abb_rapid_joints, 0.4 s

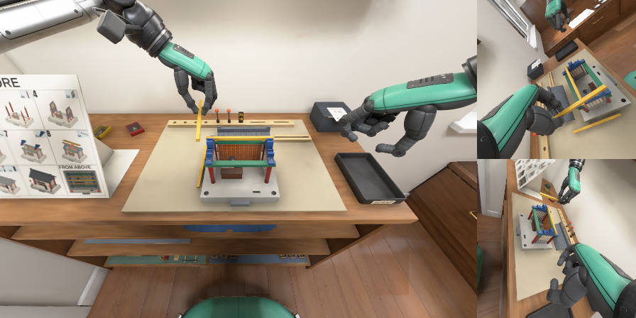R joints 116 89 -78 128 111 -71 -9, 417 -236 187, 0 1 -100, 64 77 1, 17, tips 17 25 107, 17 70 108, 6 44 74, -10 40 66, -21 39 59. L joints 118 43 -90 85 122 -73 -41, 560 96 186, 0 2 -100, -13 99 2, 4, tips 15 -36 124, 24 -55 125, 7 -55 125, -10 -43 56, -22 -42 51. Torso joints 153. Base. Head 0 33. Camera 195 0 391, 68 0 -73, 0 -100 0
T_ROB_R: MoveAbsJ [115.7,89.0,-78.0,128.3,111.1,-71.2,-8.6], vmax, fine, tool0;
T_ROB_R: g_MoveTo 16.8;
T_ROB_R: Set_thumb [16.8,24.9,106.7];
T_ROB_R: Set_index [17.1,69.9,108.1];
T_ROB_R: Set_middle [5.7,43.5,74.2];
T_ROB_R: Set_ring [-10.1,40.4,66.0];
T_ROB_R: Set_little [-21.2,38.8,59.2];
T_ROB_L: MoveAbsJ [118.3,42.7,-89.6,85.2,122.3,-72.7,-40.6], vmax, fine, tool0;
T_ROB_L: g_MoveTo 3.7;
T_ROB_L: Set_thumb [14.9,-36.3,124.3];
T_ROB_L: Set_index [24.1,-55.0,125.3];
T_ROB_L: Set_middle [6.6,-55.1,125.3];
T_ROB_L: Set_ring [-10.0,-42.5,56.0];
T_ROB_L: Set_little [-21.9,-41.9,51.2];
Set_torso [153.0];
Set_base [0.0,0.0,0.0];
Set_head [0.0,32.6];

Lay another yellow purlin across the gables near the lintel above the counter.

T_ROB_R: MoveAbsJ [115.5,89.1,-78.2,128.4,110.9,-71.0,-8.7], vmax, fine, tool0;
T_ROB_R: g_MoveTo 17.0;
T_ROB_R: Set_thumb [16.7,24.7,106.7];
T_ROB_R: Set_index [17.1,69.9,108.0];
T_ROB_R: Set_middle [5.7,43.6,74.3];
T_ROB_R: Set_ring [-10.2,40.5,65.6];
T_ROB_R: Set_little [-21.6,38.7,58.9];
T_ROB_L: MoveAbsJ [126.4,45.1,-93.6,97.6,114.3,-67.0,-12.5], vmax, fine, tool0;
T_ROB_L: g_MoveTo 0.0;
T_ROB_L: Set_thumb [15.8,-46.4,120.8];
T_ROB_L: Set_index [23.2,-51.0,123.9];
T_ROB_L: Set_middle [6.1,-51.1,123.3];
T_ROB_L: Set_ring [-10.5,-42.0,56.5];
T_ROB_L: Set_little [-21.5,-41.9,51.2];
Set_torso [154.1];
Set_base [0.0,-0.1,0.0];
